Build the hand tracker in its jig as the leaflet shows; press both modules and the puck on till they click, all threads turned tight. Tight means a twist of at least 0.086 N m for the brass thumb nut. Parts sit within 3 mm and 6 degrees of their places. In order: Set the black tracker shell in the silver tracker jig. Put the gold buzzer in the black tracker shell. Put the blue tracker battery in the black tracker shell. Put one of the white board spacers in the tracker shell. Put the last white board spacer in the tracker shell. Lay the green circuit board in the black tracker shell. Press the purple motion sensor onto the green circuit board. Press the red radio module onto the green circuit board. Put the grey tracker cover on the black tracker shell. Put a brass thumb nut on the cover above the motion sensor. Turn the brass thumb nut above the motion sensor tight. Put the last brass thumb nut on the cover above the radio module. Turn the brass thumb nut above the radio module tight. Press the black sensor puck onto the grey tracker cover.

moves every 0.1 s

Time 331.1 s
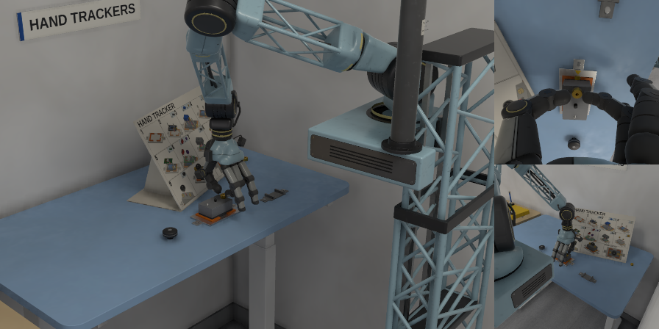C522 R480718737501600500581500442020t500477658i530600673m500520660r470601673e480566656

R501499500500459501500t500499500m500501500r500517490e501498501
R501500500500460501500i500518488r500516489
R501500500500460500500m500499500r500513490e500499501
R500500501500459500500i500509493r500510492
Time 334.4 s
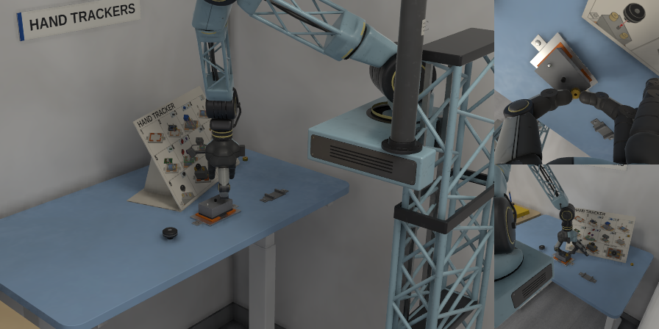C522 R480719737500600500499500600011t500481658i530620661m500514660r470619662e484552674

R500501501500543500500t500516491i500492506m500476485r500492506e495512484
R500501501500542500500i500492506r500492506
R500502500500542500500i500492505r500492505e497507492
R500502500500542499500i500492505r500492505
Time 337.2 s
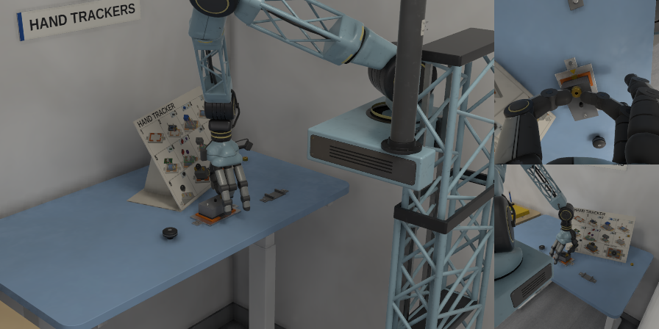C522 R480719736500600501555500416013t500480658i530594677m500517661r470595676e483554670

R501498501499457500500t500495500i500511494m500505500r500511494
R500499499500458500500t500497499i500517491m500504499r500519489e504493512
R501500500500458501500i500517490m500502499r500520488
R502500501500458500500i500516489r500517488e503494512
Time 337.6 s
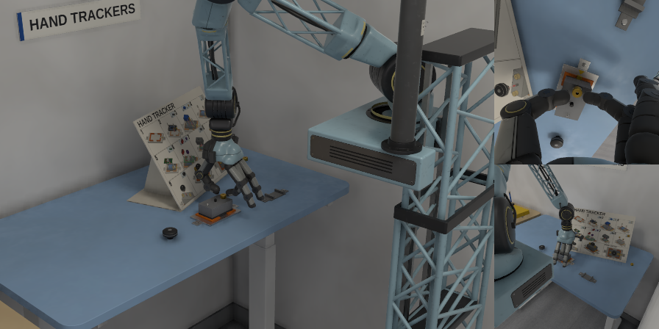C522 R480718736500600500594500465021t500477658i530609669m500521660r470612667e486550677

R501499501500458500500i500514489r500511491
R500500499500458500500i500511492r500507494e504494512
R501500501499458500500
R501500501499457500500
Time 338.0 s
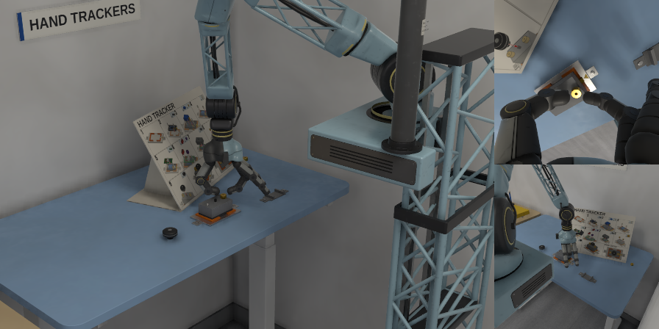C522 R480718737500600500596500527021t500477657i530624658m500521660r470624658e487547682

R500499501500457500500i500501499r500501499e506492516
R500499500500457501500
R500499500500456500500e507492518
R500499501500455500500t500501500
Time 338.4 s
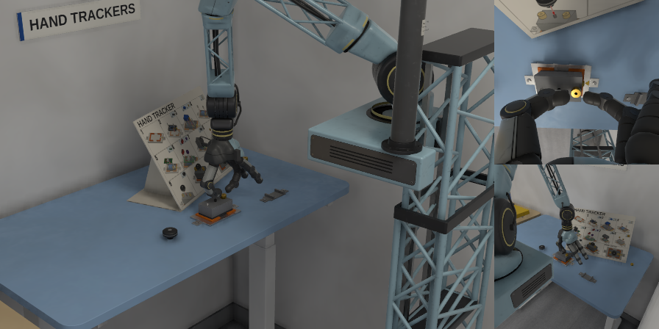C522 R480718737500600500561500580021t500477657i530624657m500521660r470624657e490543690

R499500500499453500500e508493521
R499500500499452500500
R500500500500450500500
R500500500500447501500e511492527
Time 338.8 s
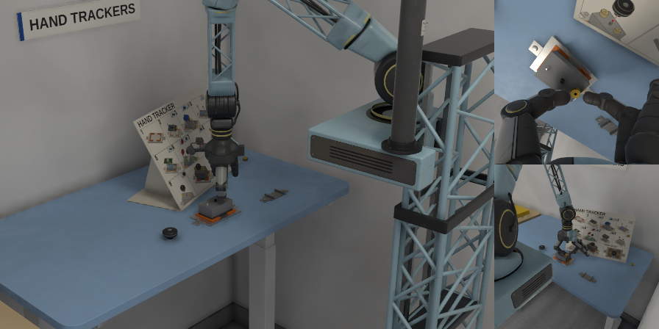C522 R480718737500600500493500600020t500478657i530625657m500521660r470624657e494540700

R500501500499454501500
R500502500499468500500
R500501500500482500500
R500500500500493500500
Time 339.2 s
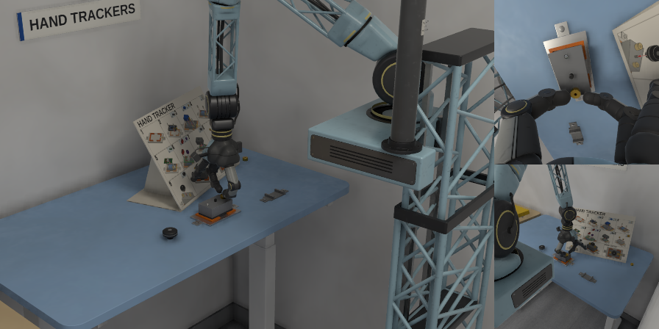C522 R480719737500600500445500583020t500478657i530625657m500521660r470624657e497538707

R500500500
hold
hold
hold
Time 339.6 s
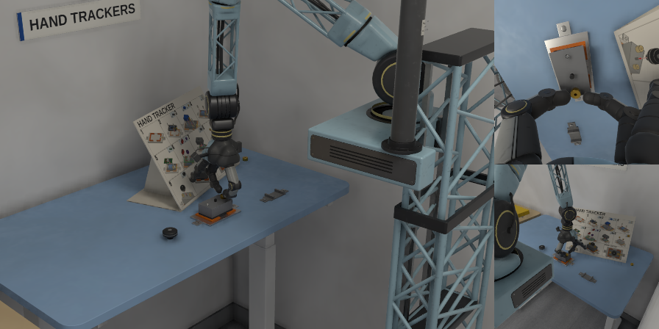C522 R480719737500600500444500583020t500478657i530625657m500521660r470624657e497538707

hold
hold
R501500501500501500500t500503500m500497500
R502501501500503500500t500504500m500495500
R501501501500505500500
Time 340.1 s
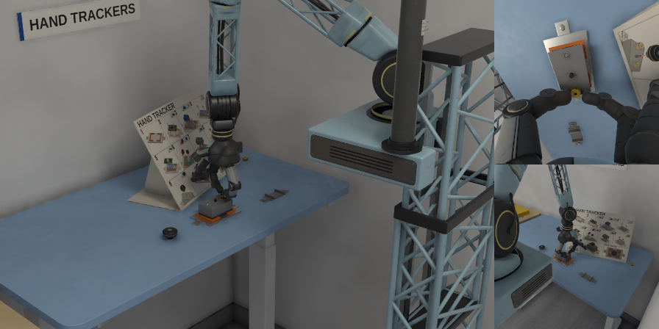C522 R480719737500600500446500584015t500480657i530625657m500518660r470624657e497538708

R500500500500507500500t500500501m500495500
R500500500500513500500t500498500m500495500
R501500501500521500500t500498500m500495500
R501500501500534500500t500500499m500499500
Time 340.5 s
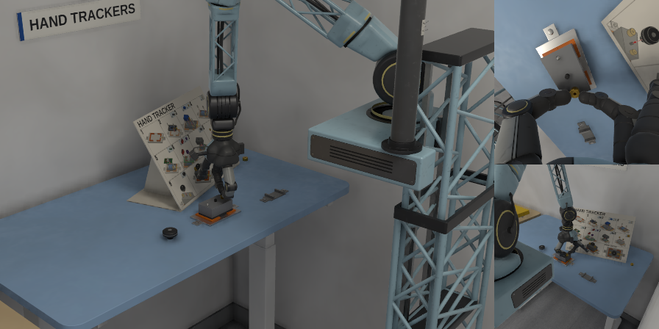C522 R480719737500600500469500595011t500478658i530625657m500513660r470624657e496539706

R501501500500546500500t500508496i500496503m500489493r500497503
R501501500501550499500t500516491i500493506m500479485r500495505
R500501500500549499500t500521488i500493506m500471478r500493506
R500501500500547500500i500492506r500492506e489510474
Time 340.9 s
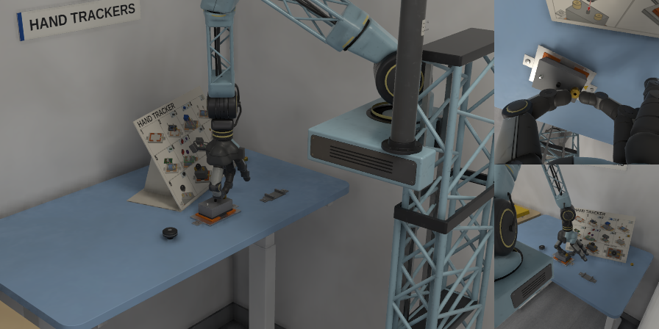C522 R481719737500600499540501592011t500479658i530618662m500514660r470619662e492542696

R500502500501546500500t500522487i500492506m500469477r500492506
R500502501501545499500i500492506r500492506
R500502501501545499500i500492505r500492505
R500502501500544500500t500521487i500492505r500492505
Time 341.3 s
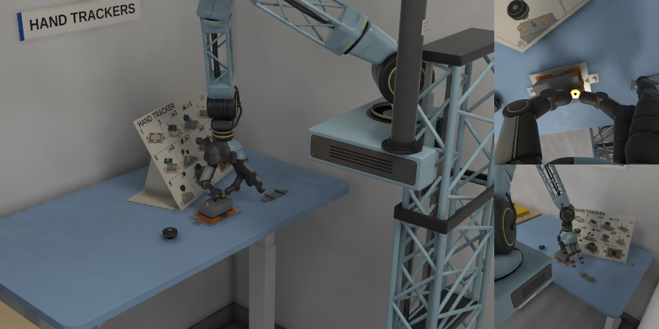C522 R481719737500600500589500546011t500480658i530609669m500514660r470609669e488545686

R500502501500543500500i500492505r500492505e493510483
R500503501500542499500i500492505r500492505
R499503501501542499500i500492504r500492505
R499503502501542499500
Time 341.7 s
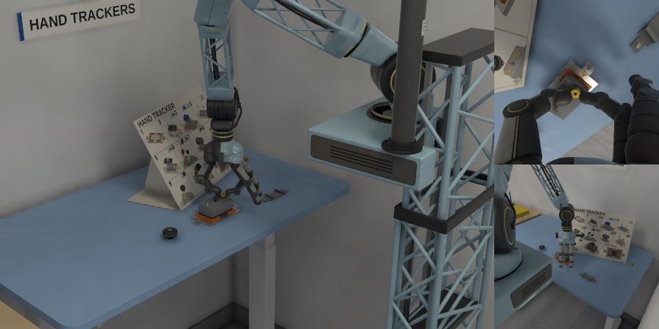C522 R481719736500600500599500485011t500480658i530599675m500514660r470600674e486549680

R499503502500542499500e494510486
R499503502500542499500i500496501m500468476
R499503502500541500500e493514482
R499503502500541500500
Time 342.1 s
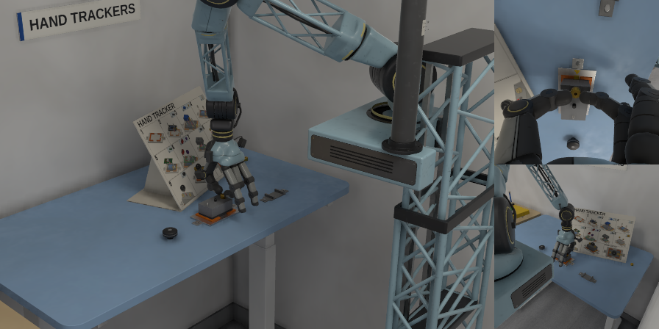C522 R480719736500600500572500430011t500480658i530594676m500515660r470598675e484552673

R499503502500540499500e492518479
R499503502500540499500e491522475
R499504502501537500500e492522474
R499504502501522500500e495515485
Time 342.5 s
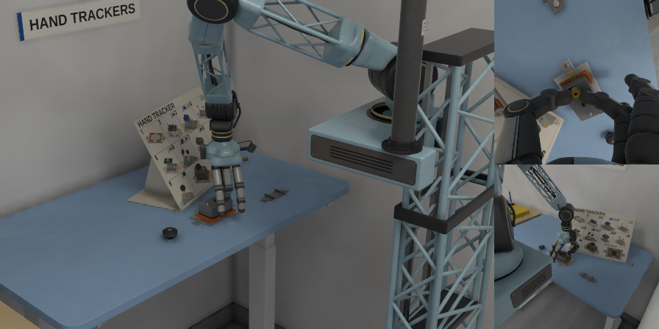C522 R480719736500600500524500403011t500481658i530594676m500515661r470598675e482559663

R499503502500507500500e497509495
hold
hold
Rt500515492m500476485
R500503502500497500500t500504498m500492497
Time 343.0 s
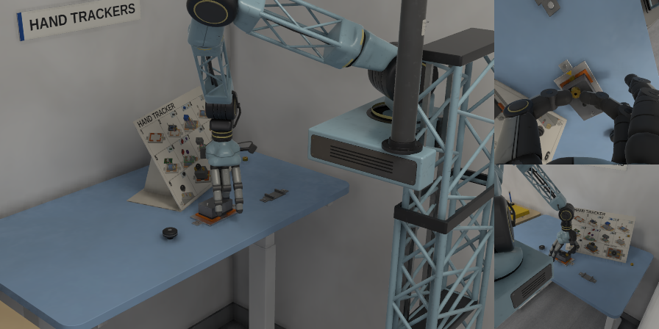C522 R480719736500600500522500402011t500481658i530594676m500515661r470598675e481561662

R500502502500493500500t500499500m500499500
R500501502500487500500m500501500
R501500502500475499500t500498500e506481525
R501499502500463499500m500501500e510470541
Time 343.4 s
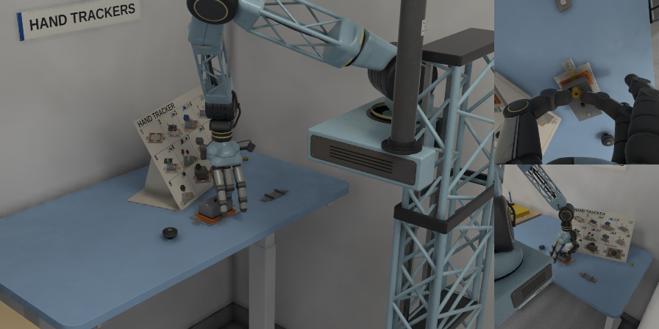C522 R480719736500600500541500409012t500480658i530594676m500516661r470598675e482558666

R501498502499458500500t500496500i500504498m500504500r500503498
R501499501500458501500i500513494m500505499r500512493
R500500499500458500500t500498500i500520489r500519488
R501499500500458500500i500517490m500502499r500519487e504493511
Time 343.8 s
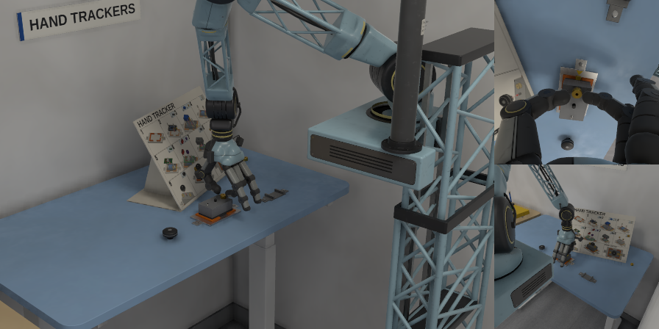C522 R480719737500600500587500450020t500477658i530605671m500521660r470608670e485550677

R501499501500458500500i500515490
R501500500500458500500i500511492r500509493
R500500500499458500500i500509493r500506495e505493514
R501500501499458500500i500506495
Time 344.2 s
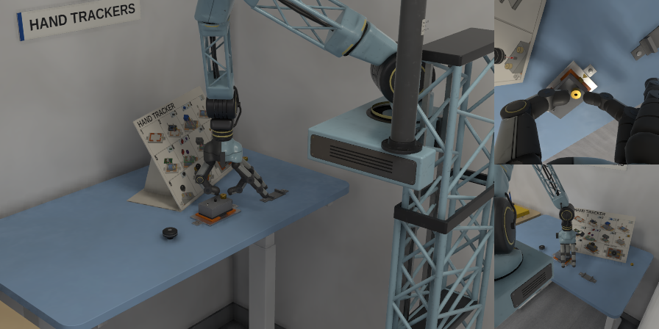C522 R480718737500600500599500511021t500477658i530621660m500521660r470623659e487547682

R501499501500457500500r500502498
R500499500500456500500e506491517
R500500500500456500500e505493517
R500500501499456500500
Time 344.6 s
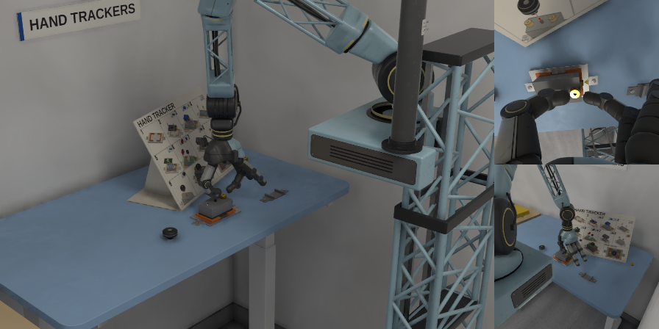C522 R481718737500600501573499569021t500477658i530624657m500521660r470624657e490544689

R500500501499455500500e508492522
R500499500499454501500
R499499499500452501500
R499499500500449500500e510493523
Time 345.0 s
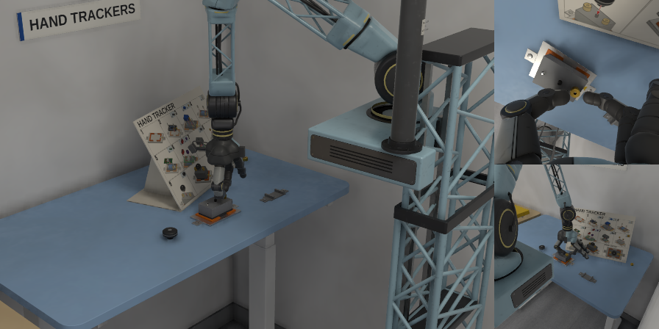C522 R480718737500600500512500599021t500477658i530624657m500521660r470625657e494540700

R500500500500447500500
R500501500499454500500
R500502500499468500500
R500502500500483500500e502500508
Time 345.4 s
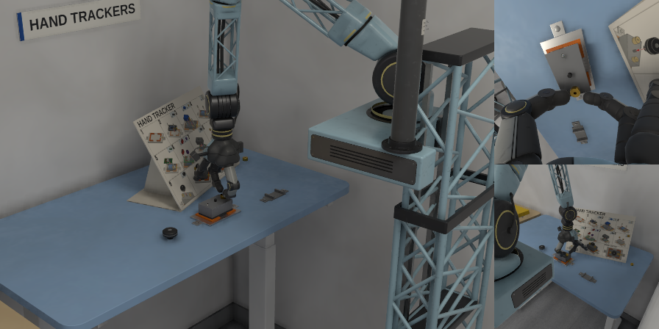C522 R480719737500600500449500586021t500477658i530624657m500521660r470625657e497538709

R500501499500494500500
R500500500
hold
hold
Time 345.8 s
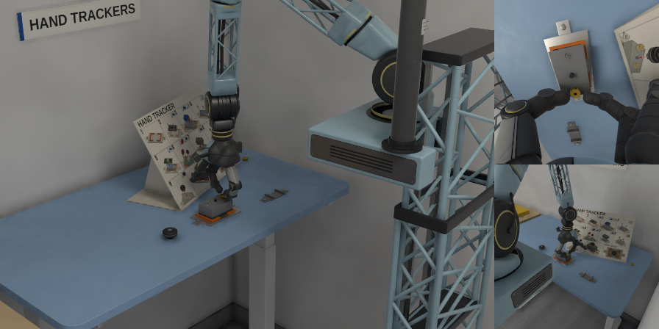C522 R480719737500600500444500583021t500477658i530624657m500521660r470625657e497538710

R500500500500501500500t500503500m500497500
R500500500500503500500t500505500m500495500
R500500500500505500500
R500500500500507500500t500504500m500495500
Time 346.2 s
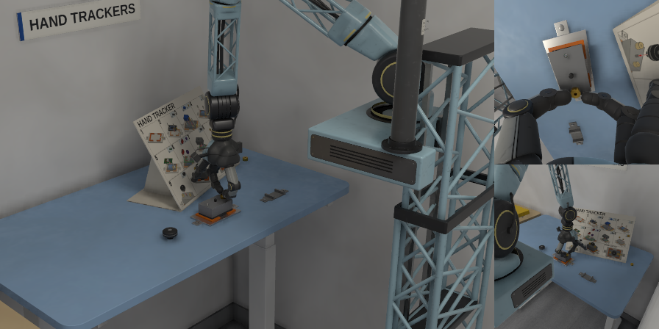C522 R480719737500600500447500585014t500480658i530624657m500517660r470625657e497538709

R500500500500513500500t500498500m500495500e498501494
R501500501500521500500t500498500m500495500
R501501501500535500500t500503498m500496498r500499501e492504483
R501501500500547500500t500512494i500495505m500485490r500494505
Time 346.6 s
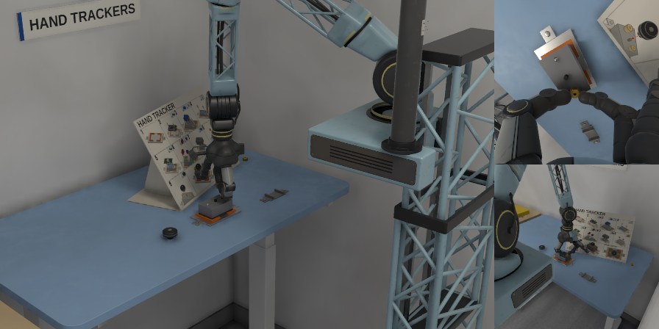C522 R480719737500600499477501597011t500479658i530624657m500513660r470624657e495539705

R500501499501550500500t500519489i500493506m500475482r500493506
R500501500501549500500t500521487i500493506m500471478r500492506
R500501501500548500500t500522486i500492506m500469477r500492506
R500501500500547500500i500492506r500492506e489511474
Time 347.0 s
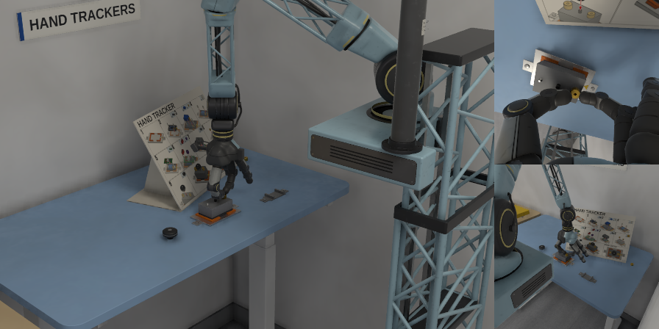C522 R481719737499600500549501587011t500480658i530617664m500514660r470616664e491542695

R500502500501546499500t500522486i500492506r500492505
R500502500501545499500i500492505r500492505
R500502500500544499500i500492505r500492505
R500502501500544500500i500494504r500492505
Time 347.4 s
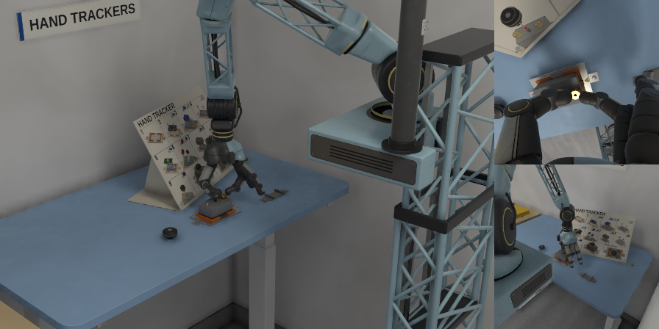C522 R481719737500600500592500539010t500480659i530607670m500514660r470606670e488546686

R500502500501544500500i500493504r500492505e494510482
R499502501501544499500i500495503r500493504
R499502500500543499500i500498501
R499502500500539499500i500498501
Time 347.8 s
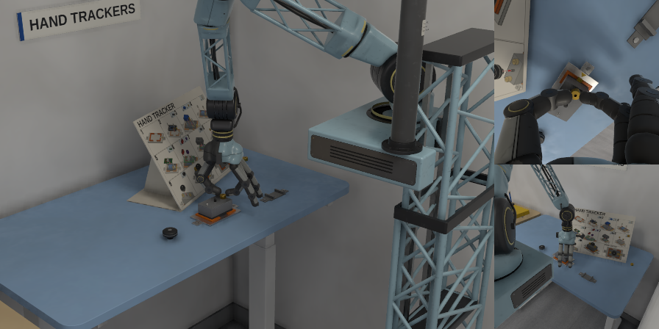C522 R481719737500600500597500476010t500481659i530601674m500514660r470598675e486549679

R499502500500524500500e496507491
hold
hold
hold
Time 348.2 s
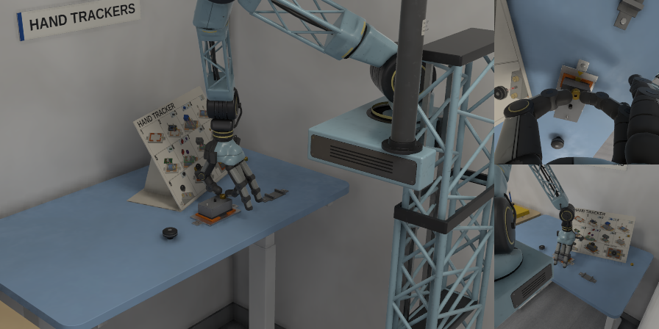C522 R481719737499600500590500456011t500481659i530600674m500515660r470598676e485550677

hold
hold
hold
hold
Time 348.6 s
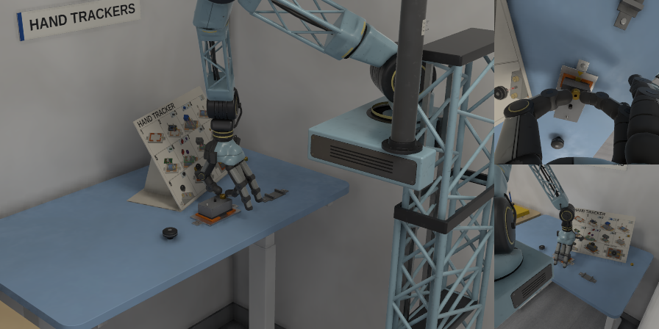C522 R481719737499600500590500456011t500481659i530600675m500515660r470598676e485550677

hold
hold
hold
hold
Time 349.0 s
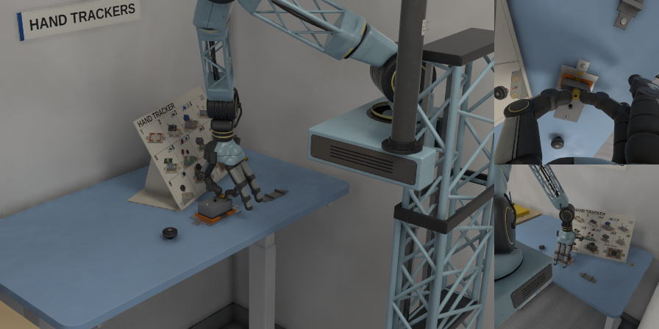C522 R481719737500600500590500456011t500481659i530600675m500515660r470598676e485550677

hold
hold
hold
hold
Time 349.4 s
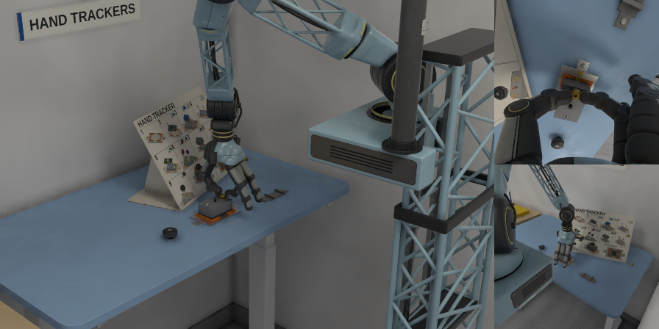C522 R481719737499600500590500456011t500481659i530600675m500515660r470598676e485550677

hold
hold
hold
hold
